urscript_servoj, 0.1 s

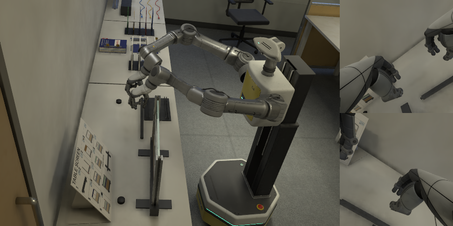R joints 97 53 -90 76 -98 59 -124, 752 -151 199, -5 8 -100, 99 -9 -6, 25, tips 15 30 134, 26 71 135, 6 71 135, -11 43 71. L joints 103 41 -90 92 76 -67 73, 742 22 248, -7 2 -100, -99 9 7, 24, tips 15 -30 134, 25 -71 135, 7 -71 135, -11 -43 71. Torso joints 607. Base. Camera 894 1442 1317, -17 -77 -61, -98 15 9
servoj([1.6914, 0.9183, -1.5689, 1.3292, -1.7021, 1.0349, -2.1671]) # right
rq_move(193) # right
set_thumb([0.015, 0.030, 0.134]) # right
set_index([0.026, 0.071, 0.135]) # right
set_middle([0.006, 0.071, 0.135]) # right
set_ring([-0.011, 0.043, 0.071]) # right
servoj([1.7971, 0.7092, -1.5720, 1.6095, 1.3236, -1.1608, 1.2787]) # left
rq_move(195) # left
set_thumb([0.015, -0.030, 0.134]) # left
set_index([0.025, -0.071, 0.135]) # left
set_middle([0.007, -0.071, 0.135]) # left
set_ring([-0.011, -0.043, 0.071]) # left
set_torso([0.607])
set_base([0.000, 0.000, 0.0000])

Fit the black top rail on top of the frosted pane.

servoj([1.6282, 1.0069, -1.5777, 1.3925, -1.7175, 0.9849, -2.1948]) # right
rq_move(194) # right
set_middle([0.006, 0.072, 0.135]) # right
servoj([1.7532, 0.6297, -1.5908, 1.6006, 1.2502, -1.1496, 1.3619]) # left
set_thumb([0.016, -0.030, 0.134]) # left
set_ring([-0.011, -0.044, 0.070]) # left
set_base([0.000, 0.000, 0.0002])
